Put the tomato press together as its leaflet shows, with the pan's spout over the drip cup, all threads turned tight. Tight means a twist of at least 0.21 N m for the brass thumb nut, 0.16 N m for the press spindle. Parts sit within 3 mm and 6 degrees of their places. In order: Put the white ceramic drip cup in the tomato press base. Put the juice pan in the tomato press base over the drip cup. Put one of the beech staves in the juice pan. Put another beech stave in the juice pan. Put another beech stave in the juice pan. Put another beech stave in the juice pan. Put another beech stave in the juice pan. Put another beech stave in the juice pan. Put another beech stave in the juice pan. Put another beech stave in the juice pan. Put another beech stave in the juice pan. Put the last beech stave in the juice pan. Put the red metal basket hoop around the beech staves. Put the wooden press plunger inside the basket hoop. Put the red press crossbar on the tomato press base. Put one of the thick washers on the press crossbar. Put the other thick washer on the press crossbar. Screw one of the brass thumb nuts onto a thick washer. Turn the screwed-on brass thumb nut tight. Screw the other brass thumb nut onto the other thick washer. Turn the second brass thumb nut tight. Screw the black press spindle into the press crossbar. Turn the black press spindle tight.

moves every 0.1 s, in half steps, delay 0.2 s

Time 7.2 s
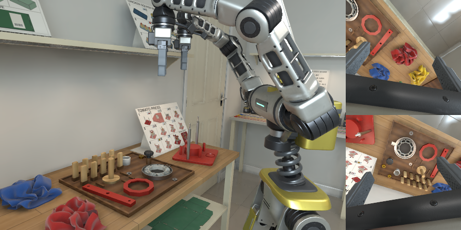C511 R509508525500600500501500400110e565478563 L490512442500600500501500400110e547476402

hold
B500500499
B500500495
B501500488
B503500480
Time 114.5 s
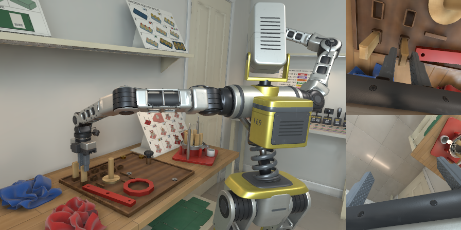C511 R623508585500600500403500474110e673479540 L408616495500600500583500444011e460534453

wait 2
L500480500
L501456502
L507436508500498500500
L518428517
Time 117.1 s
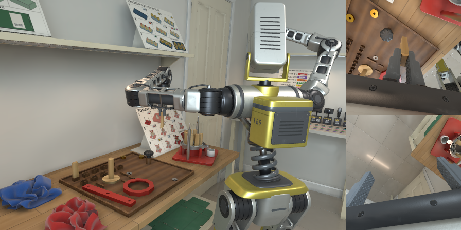C511 R623508585500600500403500474110e673479540 L492568569499600499598500480011e465533509

L606518567502488499500
L606518567500488500500
L606518567500488500500
L605518565503488501500
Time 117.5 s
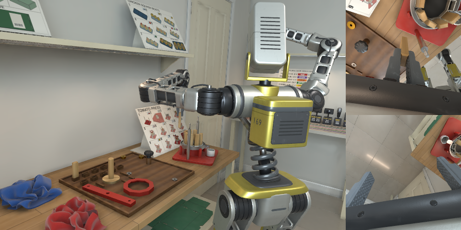C511 R623508585500600500403500474110e673479540 L518572585500600499600500490011e479534528

L593518558503490501500
L578518549502490499500
L554520535
L530522519502496499500
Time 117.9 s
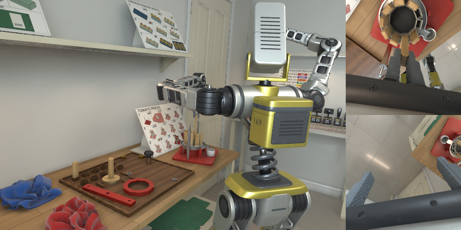C511 R623508585500600500403500474110e673479540 L539576598500600499600500499011e497534541

L512514509
L502504503500500500500
hold
hold
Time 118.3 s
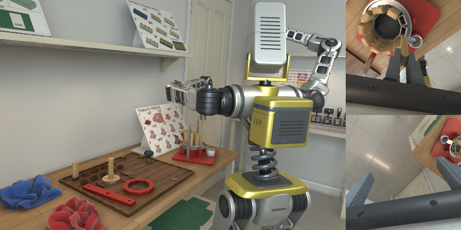C511 R623508585500600500404500474110e673479540 L544579601500600500600500501011e501535543

L497516499
L497534499
L499548498500498500500
L500552500
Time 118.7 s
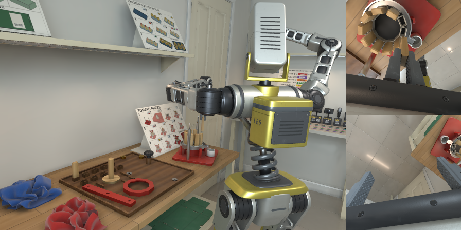C511 R623508585500600500403500474110e673479540 L543582601500600499600500501011e501537543

L500554500
L500550500
L500542500
L500532500
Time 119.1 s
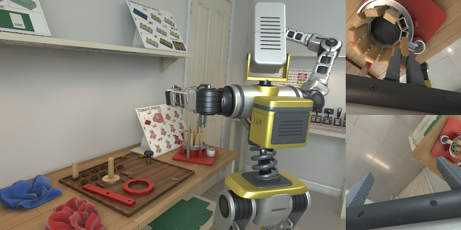C511 R623508585500600500403500474110e673479540 L543595601500600499600500502011e501543543

L500526500
L500522500
L499520498
L499518498
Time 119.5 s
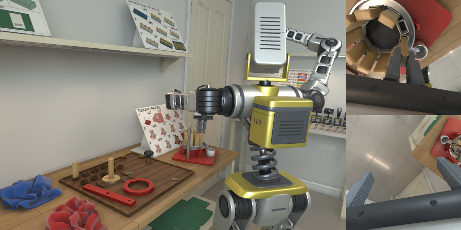C511 R623508585500600500403500474110e673479540 L543600601500600500600500502011e501546542

L500512500
hold
hold
hold
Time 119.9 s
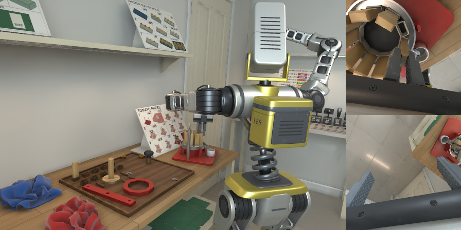C511 R623508585500600500404500474110e673479540 L543603601500600500600500502011e501546542

L500500500
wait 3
L500502500500500500510
L500502500500500500509
hold
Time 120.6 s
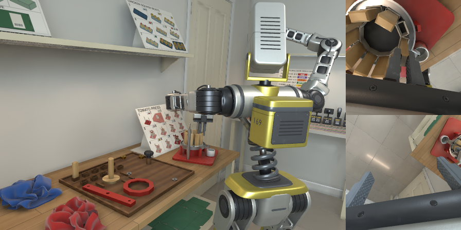C511 R623508585500600500403500474110e673479540 L543603601500600500600500502021e501546542

hold
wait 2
L500492500
L500474500
L497452499
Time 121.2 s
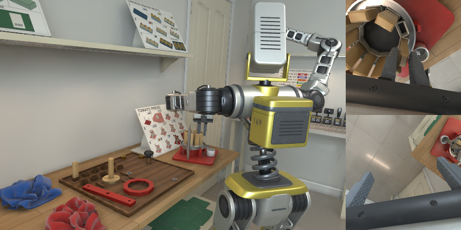C511 R623508585500600500403500474110e673479540 L543602600500600500600500502020e501546542

L491432496500502500500
L479424489500504500516
L459432478500504500500
L438448467500506500500
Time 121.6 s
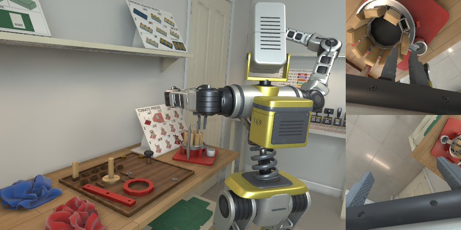C511 R623508585500600500403500474110e673479540 L541589599500600500600500500022e498540542

L412468455500510500500
L397486445500512500500
L390502442499512498500
L388514442497512499500
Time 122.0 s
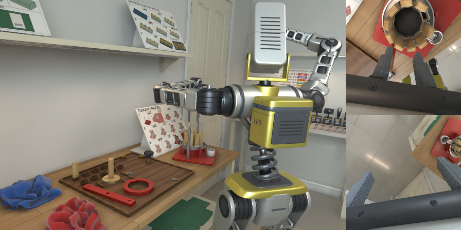C511 R623508585500600500404500474110e673479540 L523581590500600501600500493036e482537531

L387520440498512501500
L388520442498512501500
L388518442498512501500
L388518439500512500500
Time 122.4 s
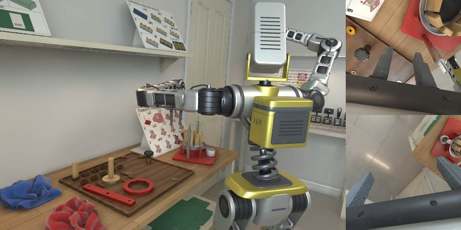C511 R623508585500600500403500474110e673479540 L495585576500600500599500483036e467539513

L389518436500512500500
L393520434498512501500
L394518433498514501500
L395518430500514500500
